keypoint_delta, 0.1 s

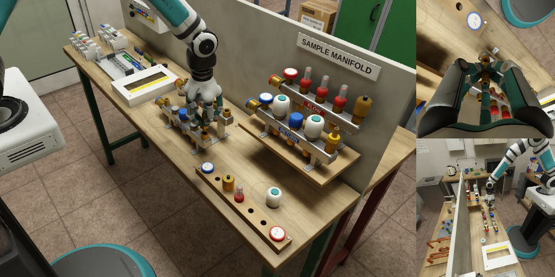R -24 617 761, 0 100 0, -40 0 92, 19, tips 0 -18 146, 16 -6 146, 10 14 146, -10 14 146, -17 -6 146. Base. Camera 768, -1 68 74, 100 2 0

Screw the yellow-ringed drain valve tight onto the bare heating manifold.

R501500499493500514505500488t500510494i484506490m490487491r511486490l517506490 B500500500
